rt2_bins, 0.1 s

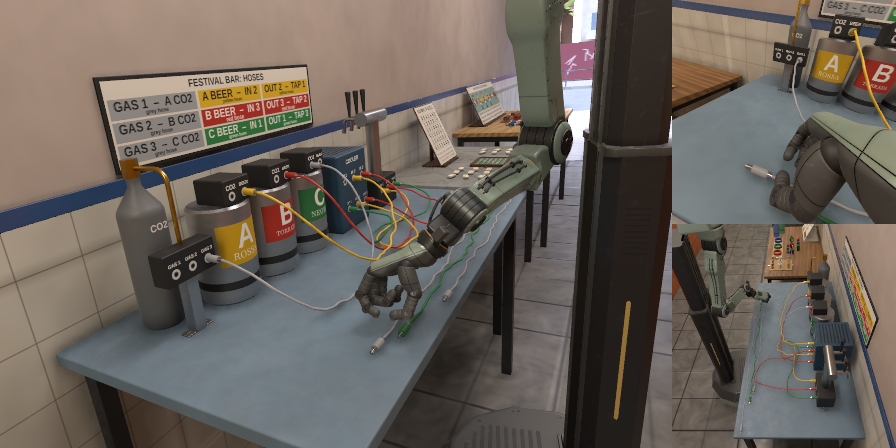R 330 275 841, 10 42 -90, 98 -19 1, 8, tips 22 37 129, 24 76 131, 8 52 90, -14 49 80. Base. Camera 130 1064 1309, 32 -90 -31, -95 -31 -9

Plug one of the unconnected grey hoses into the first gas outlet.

0 129 133 123 128 128 128 237 128 128 128 128 128 128 128 128 128 128 128 128 128 128 128
